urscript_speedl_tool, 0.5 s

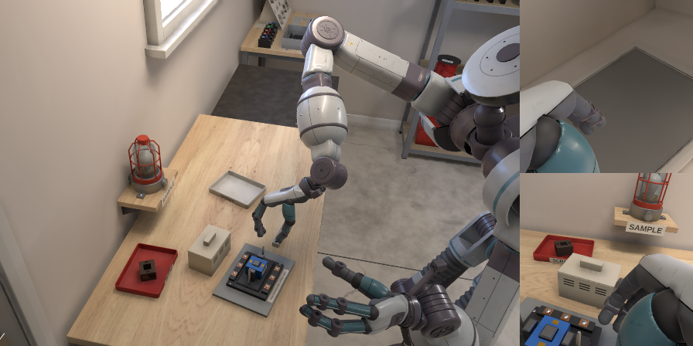R 78 958 950, -18 92 -36, -91 -1 41, 37, tips 22 28 153, 30 85 154, 6 86 154. L 149 662 534, -90 -18 40, 34 27 90, 119, tips 21 14 152, 30 -130 154, 6 -130 154. Camera 1952, 3 61 79, 100 -5 0

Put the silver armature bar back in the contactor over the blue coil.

speedl(in_tool([-0.220, -0.014, -0.046, -0.06, -0.43, -0.03]), a=5) # right
rq_move(181) # right
set_thumb([0.000, 0.001, 0.001]) # right
set_index([0.000, 0.001, -0.001]) # right
set_middle([0.000, 0.000, 0.000]) # right
speedl(in_tool([0.000, 0.000, 0.000, 0.00, 0.00, 0.00]), a=5) # left
rq_move(0) # left
set_thumb([0.000, 0.000, 0.000]) # left
set_index([0.000, 0.000, 0.000]) # left
set_middle([0.000, 0.000, 0.000]) # left
